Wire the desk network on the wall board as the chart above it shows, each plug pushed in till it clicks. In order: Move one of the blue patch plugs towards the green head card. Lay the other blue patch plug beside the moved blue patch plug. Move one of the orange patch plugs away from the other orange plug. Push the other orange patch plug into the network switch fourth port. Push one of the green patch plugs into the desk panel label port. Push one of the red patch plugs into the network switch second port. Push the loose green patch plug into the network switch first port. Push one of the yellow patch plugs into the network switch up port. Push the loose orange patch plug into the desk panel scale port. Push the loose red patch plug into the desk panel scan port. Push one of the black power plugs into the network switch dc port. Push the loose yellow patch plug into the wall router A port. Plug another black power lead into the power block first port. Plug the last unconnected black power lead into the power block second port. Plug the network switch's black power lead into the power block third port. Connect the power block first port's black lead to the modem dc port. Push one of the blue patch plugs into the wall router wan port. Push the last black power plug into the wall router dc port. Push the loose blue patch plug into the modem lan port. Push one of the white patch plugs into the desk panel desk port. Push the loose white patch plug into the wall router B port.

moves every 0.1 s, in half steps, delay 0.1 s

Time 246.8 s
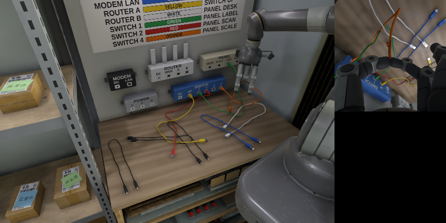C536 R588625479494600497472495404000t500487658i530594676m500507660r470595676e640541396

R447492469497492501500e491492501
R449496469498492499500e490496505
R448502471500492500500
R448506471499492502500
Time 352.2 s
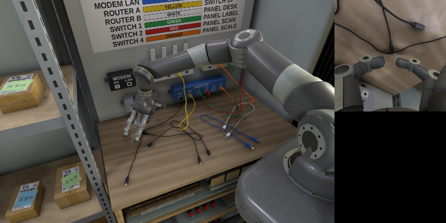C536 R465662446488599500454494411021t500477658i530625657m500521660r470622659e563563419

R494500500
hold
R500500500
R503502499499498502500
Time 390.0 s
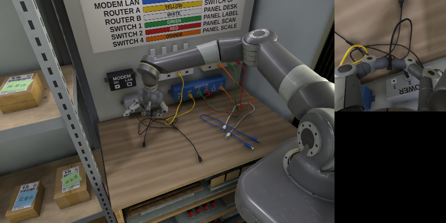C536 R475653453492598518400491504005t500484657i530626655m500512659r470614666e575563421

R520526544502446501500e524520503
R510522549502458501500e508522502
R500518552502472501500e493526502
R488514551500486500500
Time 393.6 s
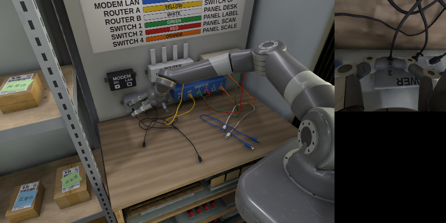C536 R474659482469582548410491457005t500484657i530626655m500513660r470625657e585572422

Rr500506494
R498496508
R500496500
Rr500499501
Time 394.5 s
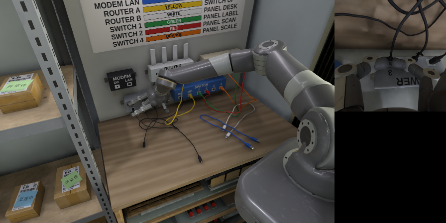C536 R474659482469582549410491457005t500484657i530626655m500513660r470627655e586572422

Rt500498500m500501500
Rt500497500m500502500
Rt500497500m500503500
Rt500493500m500507499r500499502
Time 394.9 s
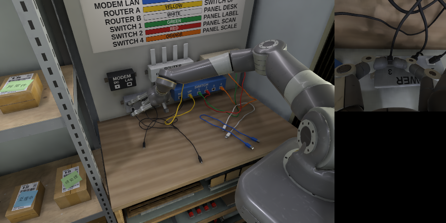C536 R474659482469582549410491457010t500482657i530626655m500515661r470629653e586571422

Rt500495500i500499501r500497503
Rm500504500
Rr500497503
Rt500500501i500499501
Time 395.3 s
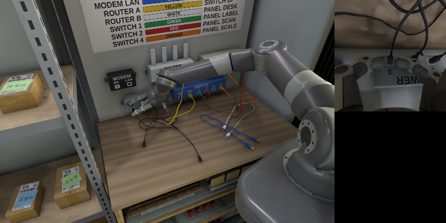C536 R474659482469582549410491457021t500477657i530626656m500521660r470625657e586571422

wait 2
R501496498
R502492494
R507482485
R513470473e521482498
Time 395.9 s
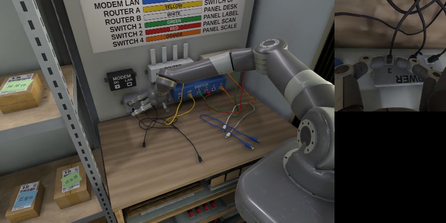C536 R474658481469582549410491457021t500477658i530625657m500521660r470625657e586571422

R516460455500502500500
R521454440498506499500
R518456436496518499500
R510466442494538498500e470460497
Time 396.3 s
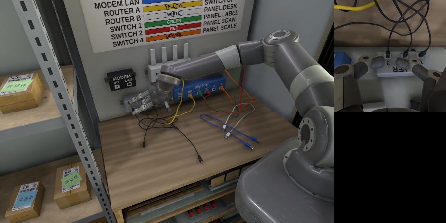C536 R479648470470582550409491461021t500477658i530625657m500521660r470625657e592564421

R498478451492558498500e434468498
R488486458490572497500e399474496
R484490464489580496500e385484491
R484492466488584498500e387496488
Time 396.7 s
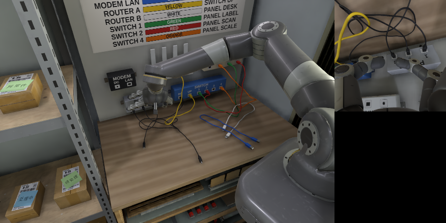C536 R479644460495585552401490506021t500477658i530625657m500521660r470625657e580556420

R485494466489586503500e396502484
R485498466491586503500e407512482
R485500466490584505500e422518482
R485502466491582508500e434522484
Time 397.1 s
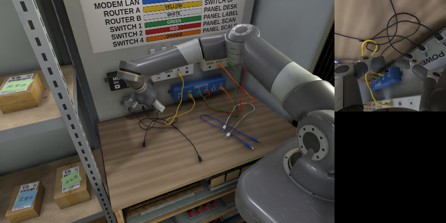C536 R476643452523589538426491567021t500477658i530625657m500521660r470625657e558557417

R487502467493582508500e448524486
R487502467495582509500e457528489
R487502467497582510500e471532493
R487504467499582510500
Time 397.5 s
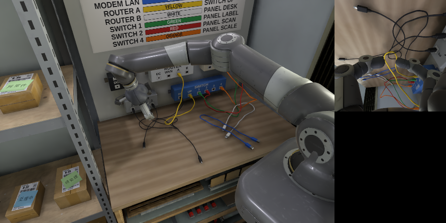C536 R473643444534593515482491598021t500477658i530625657m500521660r470625657e546563414

R487504467501582511500
R489504467503582511500e510534507
R489512467505582510500e522548511
R490524465505582510500e526556512
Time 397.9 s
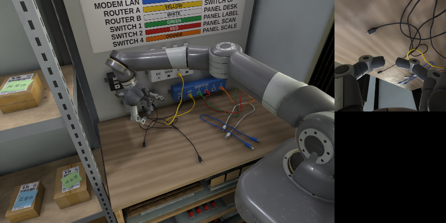C536 R471644436529596495546490588021t500477658i530625657m500521660r470625657e545569415

R487536467508582509500e531564510
R487546467508582507500e530580505
R487550467508580507500
R489550469509574505500
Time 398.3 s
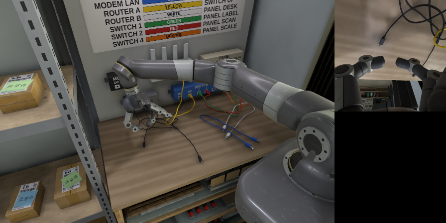C536 R467653428517598486590490542021t500477658i530625657m500521660r470625657e552584416

R493540475508560502500
R495528484506542502500e513530498
R497516491504524501500e508510500
hold
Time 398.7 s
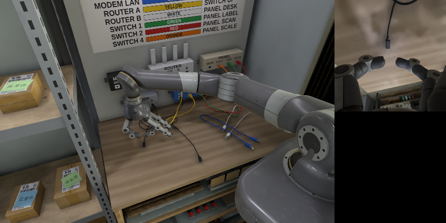C536 R465661423509599486600491502021t500477658i530625657m500521660r470625657e556596416

hold
R500500500
hold
R499508504500498500500
R499520510500496500500
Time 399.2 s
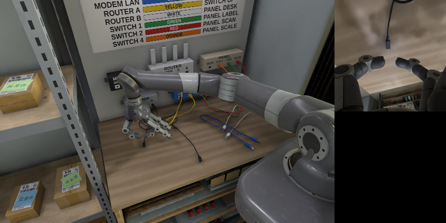C536 R465662423509599487600491501021t500477658i530625657m500521660r470625657e557597416

R498536514498492499500
R498552518498490499500
R497556518500492500500
R500546508
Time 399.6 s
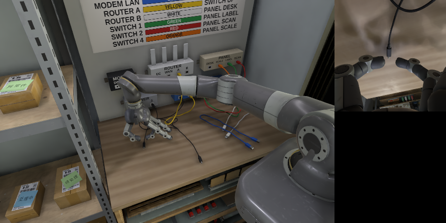C536 R465669426510599486599491506021t500477658i530625657m500521660r470625657e555599415

R501530503e501506498
R500518500501500503500e504498501
R500508500e504500501
hold
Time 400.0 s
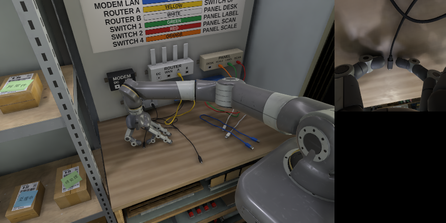C536 R465677427510599486599491508021t500477657i530625657m500521660r470625657e554601414

hold
R502504501t500499501
hold
Rt500504501m500495500
hold
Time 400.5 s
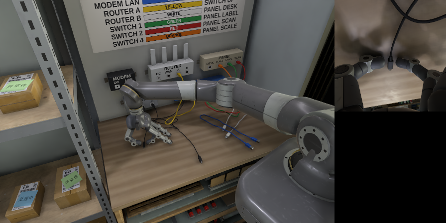C536 R465677427509599487599492508020t500477657i530625657m500521660r470625657e554601414

Rm500495500
Rt500503501m500495500
Rt500503501m500495500
Rm500495500
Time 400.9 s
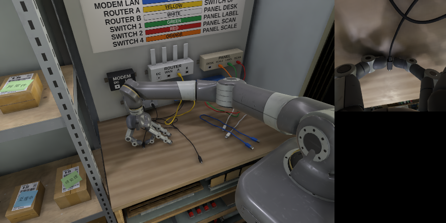C536 R465677427509599487599492508010t500482658i530625657m500515661r470625657e554601414

Rt500502498i500499501m500494496r500499501
Rt500509494i500493506m500482488r500496504
Rt500516489m500472479r500492507
Rt500518488i500492506m500471478r500491508
R500496500t500519489i500492506m500470479r500492507
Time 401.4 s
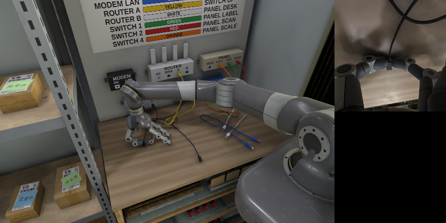C536 R465677427509599487599492508006t500483656i530620661m500512659r470622660e554601414

R500488500i500492506r500491507
R500472500t500517490i500492505m500471481r500493505
R500452500t500514492i500492505m500476484r500493505
R500448500t500511494i500492505m500480488r500493504
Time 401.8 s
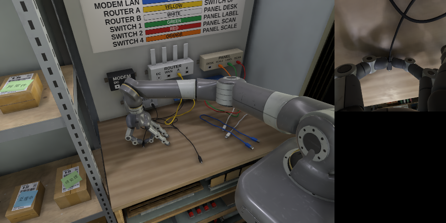C536 R465674427509599487599492508005t500484657i530611668m500512659r470611668e554599414

R500458500t500508496i500492505m500485492
R501474498i500492505r500498501e501490503
R500488500i500492504r500497502e498502499
Re496502499
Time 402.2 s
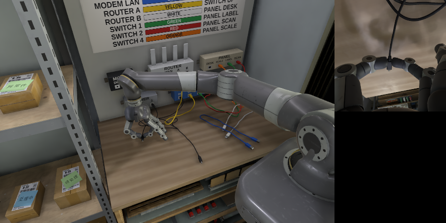C536 R465665427509599487599492508006t500483657i530601674m500512660r470604672e555594416

hold
Ri500498501r500501499
R500508500
R500524500
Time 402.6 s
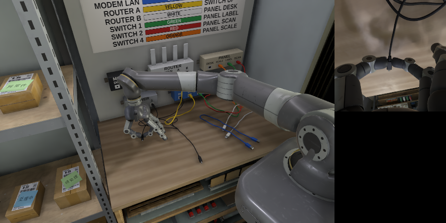C536 R465665427510599486599491508006t500483657i530596676m500512660r470602674e555594416

R500540500r500498501
R502548501
R503544499
R500528500
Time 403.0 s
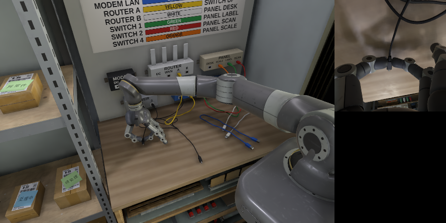C536 R465673427510599486599491508006t500483657i530595677m500512660r470602674e554598415

R500514500t500509495i500499500m500484490r500498500
Rt500511494m500481488
R504508501499502502500t500513492m500478485r500498501
Rt500515491m500475483r500496502
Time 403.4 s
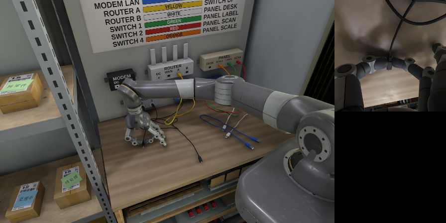C536 R465676427511599487599490508006t500483657i530598675m500512660r470599674e553599414

Rt500517489m500472480
R500500500500500500500t500518489m500471479
Rt500519489m500470479
Rr500499500
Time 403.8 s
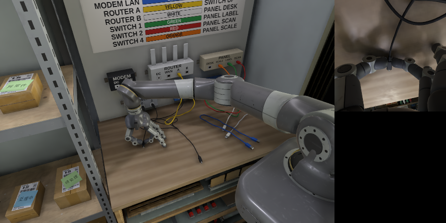C536 R465676427513598488599488508005t500484657i530596675m500512660r470596676e552598414

hold
hold
hold
R500500500500500500500
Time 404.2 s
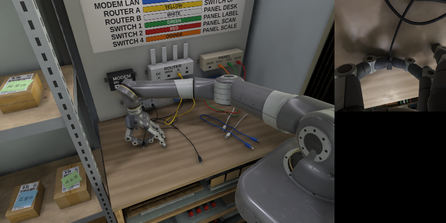C536 R465676427513598488599488507005t500484657i530596675m500512660r470594676e552598414

hold
hold
hold
Rt500517490m500472481
R500504500499500504500t500508496i500499500m500486493
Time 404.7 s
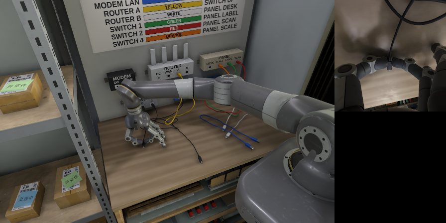C536 R465676427513598488599488507005t500484657i530596676m500512660r470594676e552598414

R502506501498500506500t500499500i500501500m500499500
R502506501498500506500t500498500i500499500m500501500
R502508501t500497499i500499501m500502499
Rt500497499m500503499
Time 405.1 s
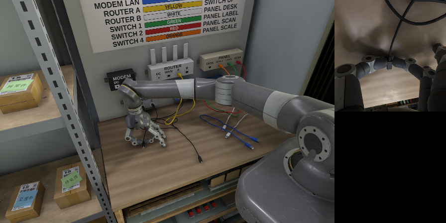C536 R465676427511599488599490508009t500482658i530598674m500514661r470594676e553599414

Rt500494500i500506497m500507499r500511494
Rt500494501i500519489m500507500r500517491
Rt500497501i500518489m500504500r500517491
Ri500520485r500515490
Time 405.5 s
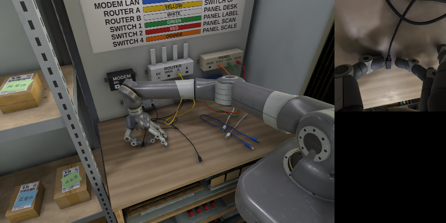C536 R465677427511599488599490508021t500476657i530611668m500521660r470607670e553599414

Ri500508493r500514490
Rt500501500i500509492r500511491
Ri500505495
R500502500r500502498
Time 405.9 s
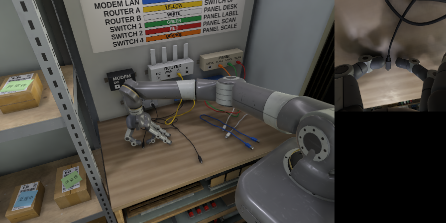C536 R465677427510599487599491508021t500477658i530621660m500521660r470622659e554600414

R500504500i500504496r500505496
Ri500503497r500505496
Rt500500501i500503497
hold
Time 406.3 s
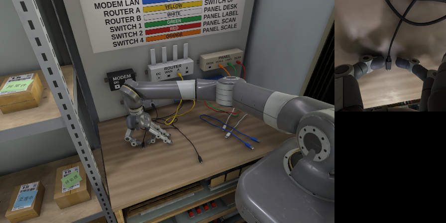C536 R465677427509599487599491508020t500477657i530620661m500521660r470624658e554600414

Ri500503497
Rt500501501i500505496m500498500r500501499
R503500499t500504501m500495500
R503498499
R500496500t500504500m500495500
Rt500504500m500495500
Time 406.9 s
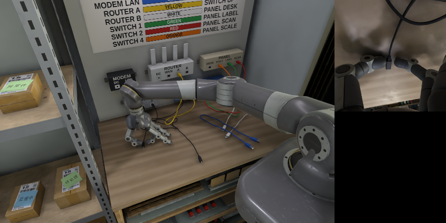C536 R465677427510599487599491508014t500480658i530623659m500517660r470623659e554600414

R500494500t500504500m500495500
R500486500t500501500m500498500
R500470500t500504497i500500499m500491495r500500499
R500454500t500511492i500497502m500479486r500497502
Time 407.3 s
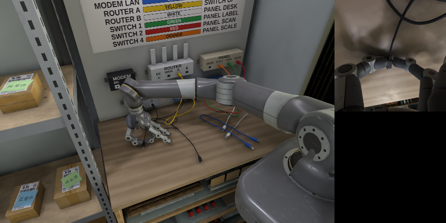C536 R465675427510599487599491508008t500483659i530623659m500514661r470623659e554598415

R500454500t500520487i500494505m500470478r500494505
R501464498t500518489i500494505m500475483r500494505e499484504
R500480500t500501503i500508493m500502505r500509493
R500494500t500501503
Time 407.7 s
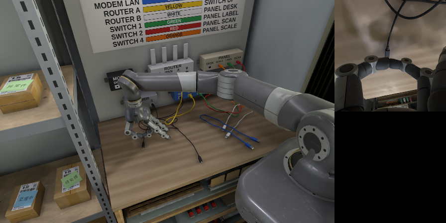C536 R465666427510599488599491508000t500488655i530614666m500505656r470614666e555593416

Rt500503502
R500500500t500502499i500505496m500498499
Rt500499498i500505496m500500499
Rt500494499i500504496m500507499
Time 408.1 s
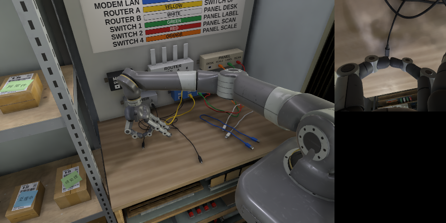C536 R465665427510599487599491508000t500488659i530621660m500508660r470623659e555593416

Rt500490500i500502498m500513501
Rt500491500i500502498m500512501
Ri500504496m500508501
hold
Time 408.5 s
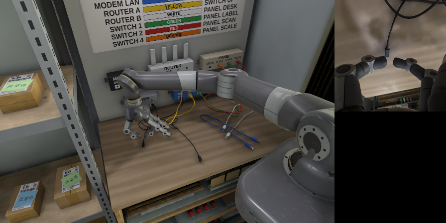C536 R465665427510599487599491508015t500480658i530622660m500518660r470623658e555593416

hold
hold
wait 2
R500508500500502500500
R498520499
